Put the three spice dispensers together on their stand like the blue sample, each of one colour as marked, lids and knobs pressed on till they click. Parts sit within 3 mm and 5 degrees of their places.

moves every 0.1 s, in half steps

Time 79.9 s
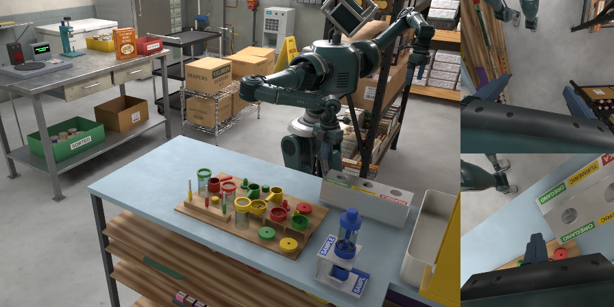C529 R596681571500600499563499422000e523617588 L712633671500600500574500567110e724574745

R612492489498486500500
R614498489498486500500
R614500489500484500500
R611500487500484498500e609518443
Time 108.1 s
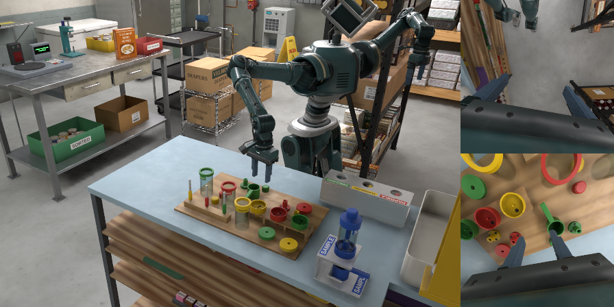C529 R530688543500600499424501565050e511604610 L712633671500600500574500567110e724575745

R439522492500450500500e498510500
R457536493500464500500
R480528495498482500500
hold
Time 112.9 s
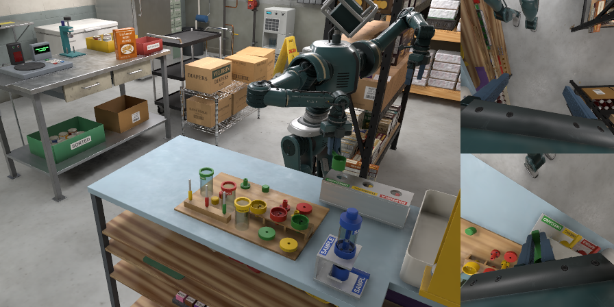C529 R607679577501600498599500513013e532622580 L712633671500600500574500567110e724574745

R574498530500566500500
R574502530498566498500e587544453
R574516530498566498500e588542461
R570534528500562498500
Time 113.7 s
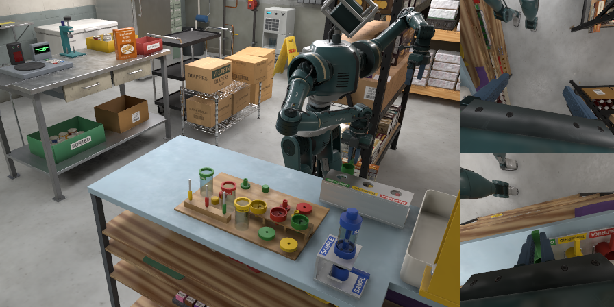C529 R629696586499600498585500447013e558642569 L712633671500600500574500567110e724574745

R500540500
hold
R500500500
hold
R498500498
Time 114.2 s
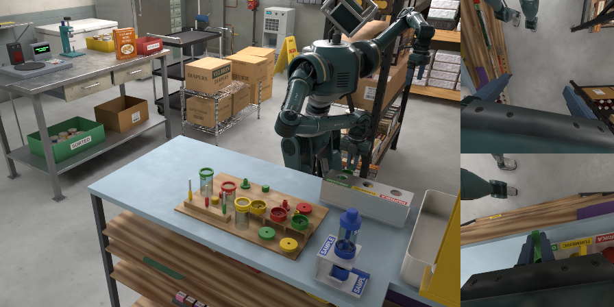C529 R629702586499600498585500447013e557644570 L712633671500600500574500567110e724574745

R491510488
R485520477
R482524471
R482522469
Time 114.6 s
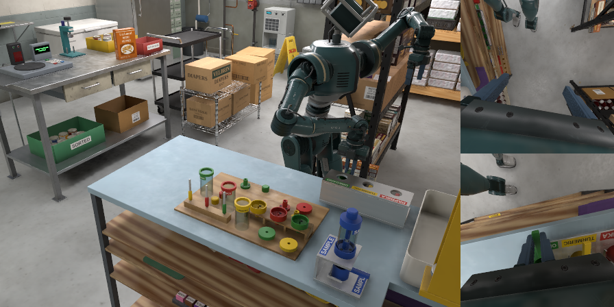C529 R626706581499600498585500447013e554643571 L712633671500600500574500567110e724574745

R480518465
R478512463
R478506467
R480502471
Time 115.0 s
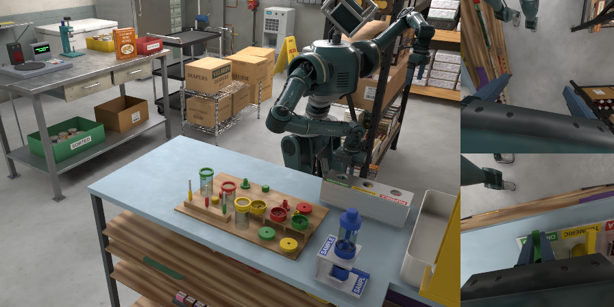C529 R622708574499600498585499447013e549641572 L712633671500600500574500567110e724574745

R487502479
R491502485
R495504490
R498504496
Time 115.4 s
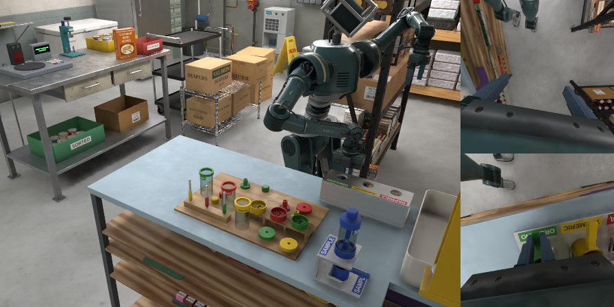C529 R620708571499600498585500447013e547639573 L712633671500600500574500567110e724574745

hold
hold
R498502498
R496500496
hold
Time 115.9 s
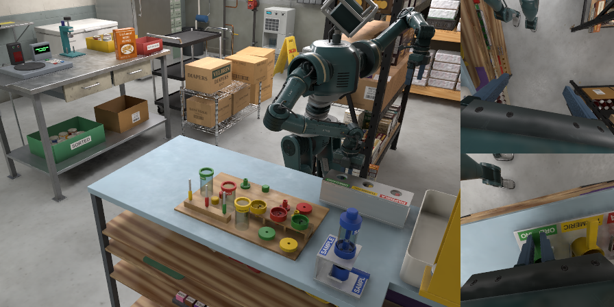C529 R619708570499600498585499447013e547639573 L712633671500600500574500567110e724574745

R500500500502502500511
R500500500
hold
hold
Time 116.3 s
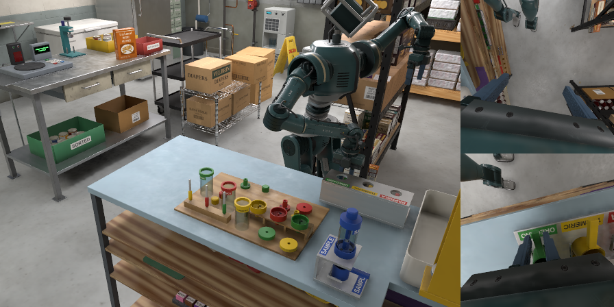C529 R619708570499600498584500446024e547639573 L712633671500600500574500567110e724574745

R500494500
R500466500
R498434498500500500540
R487412491498502502540
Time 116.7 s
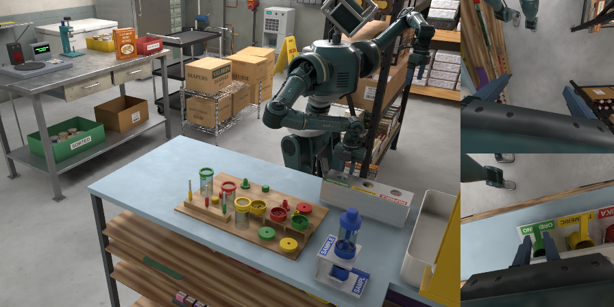C529 R619699570499600498584500446030e546637573 L712633671500600500574500567110e724574745

R473410480500504502540
R448436461500510500536
R424468442500514500500
R412490433502516500500
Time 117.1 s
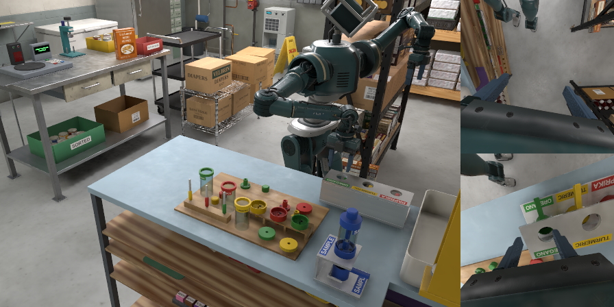C529 R606687560499600498579500439066e536627577 L712633671500600500574500567110e724574745

R412498431502516500500
R412502433500516500500
R412504433500516500500
R412506433500516500500
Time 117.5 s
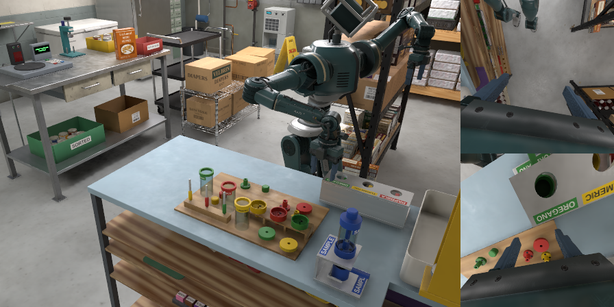C529 R587687545499600499571500430070e526618585 L712633671500600500574500567110e724574745

R414508431500516500500
R412510431500518500500
R412510433500518500500e490496509
R414510433500516500500e496506502
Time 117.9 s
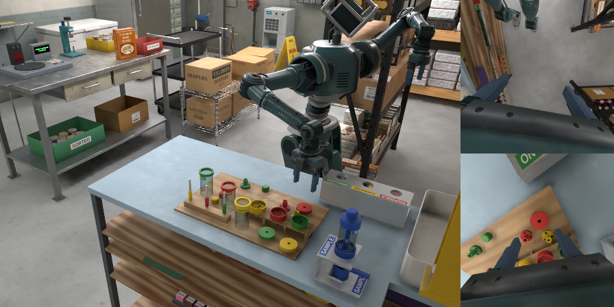C529 R568689531500600499562500421070e524615588 L712633671500600500574500567110e724574745

R414510433500516500500
R416514433500516500500
R418520437500516500500
R435530450500512500500
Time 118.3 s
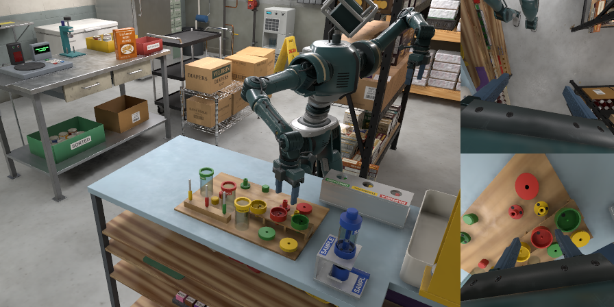C529 R550692517500600500552500415070e525617586 L712633671500600500574500567110e724574745

R456536467498508500500
R479524483498504502500
R494508494
hold
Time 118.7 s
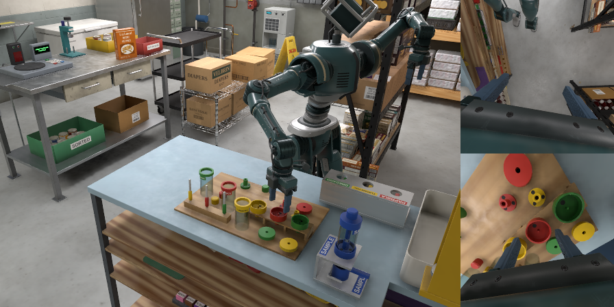C529 R546696514500600499550499413070e528620583 L712633671500600500574500567110e724574745

hold
R500516498
R500534494
R500542496
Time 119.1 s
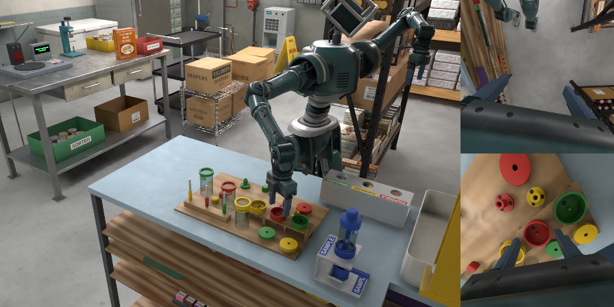C529 R546701513500600499550499413070e529622582 L712633671500600500574500567110e724574745

R500540498
R500530500498500500500
R500516500
hold
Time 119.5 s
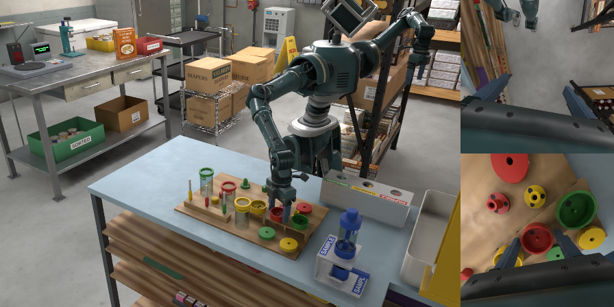C529 R546706513500600498550499413070e530624581 L712633671500600500574500567110e724574745

hold
R500500500500500500497
hold
R500500500500500500497
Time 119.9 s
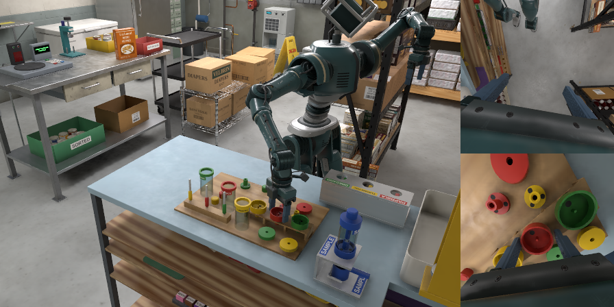C529 R546706513500600498550499413064e530624581 L712633671500600500574500567110e724574745

hold
R500500500500500500497
hold
R500500500500500500497
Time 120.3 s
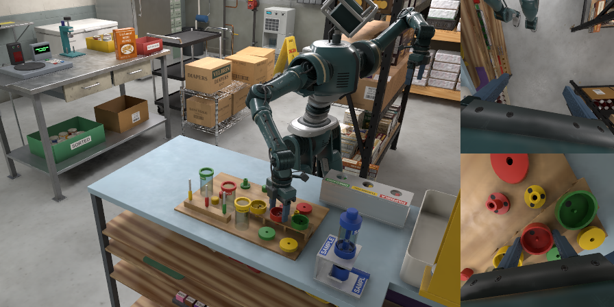C529 R546706513500600498550499413059e530624581 L712633671500600500574500567110e724574745

hold
R500500500500500500497
hold
R500494500500500500497
R500466500500500500497
R506434502500500500497
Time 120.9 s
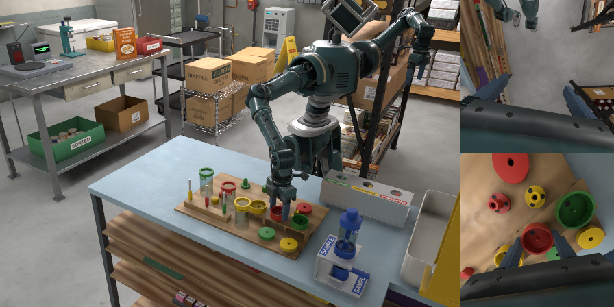C529 R546704513500600498550499413058e529623582 L712633671500600500574500567110e724574745

R530418504
R561420508500500500497
R585440513
R599460516
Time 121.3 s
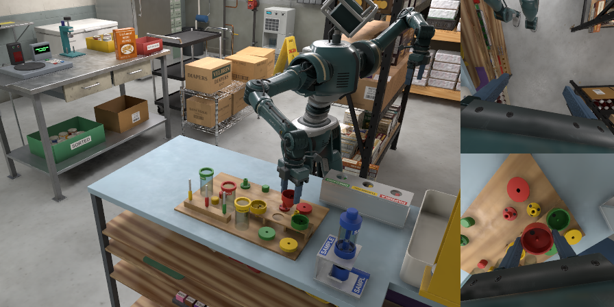C529 R557688515500600498550499413058e528620583 L712633671500600500574500567110e724574745

R607470518500500500500
R609474518
R609476518
R609476516500500500500
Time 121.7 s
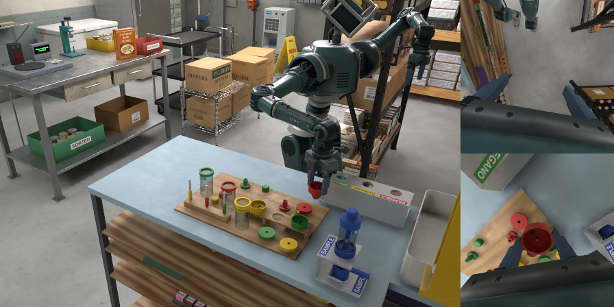C529 R581682519500600498550499413058e534624578 L712633671500600500574500567110e724574745

R611478515e552516465
R611482517e562518462
R611484517e568520464
R611490519498500500500
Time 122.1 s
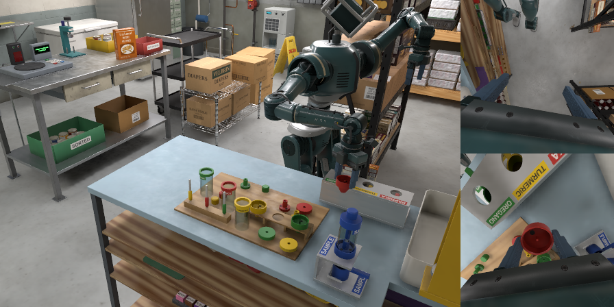C529 R602678522499600499550499413058e547629570 L712633671500600500574500567110e724574745

R611492517
R611492517
R611492517
R611494519500500500500
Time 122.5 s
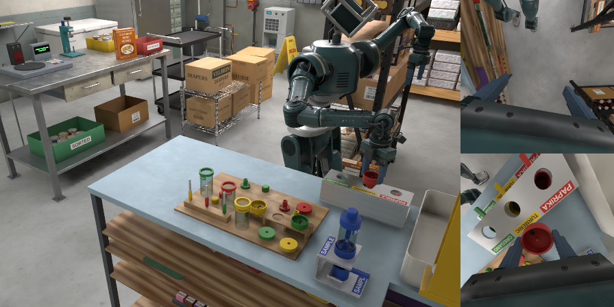C529 R629676526499600498550499413058e566632564 L712633671500600500574500567110e724574745

R611496517
R605500516e594500492
R581516513e570500498
R549532509
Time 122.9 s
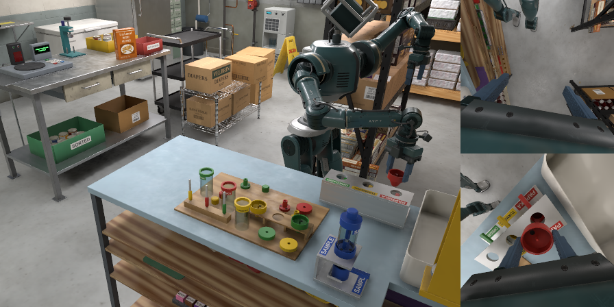C529 R649676529499600498550499413058e585633562 L712633671500600500574500567110e724574745

R520526503
R506510500
hold
hold
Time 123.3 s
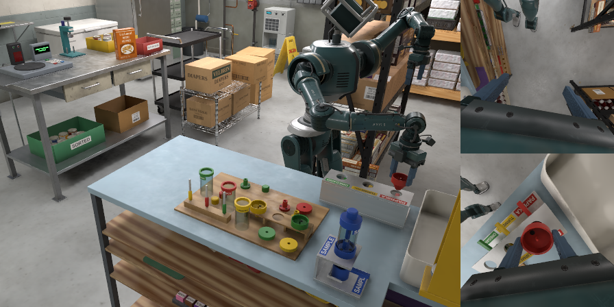C529 R654681530499600498550499413058e587634563 L712633671500600500574500567110e724574745

R500510500
R498520502
R498524502
R500524502
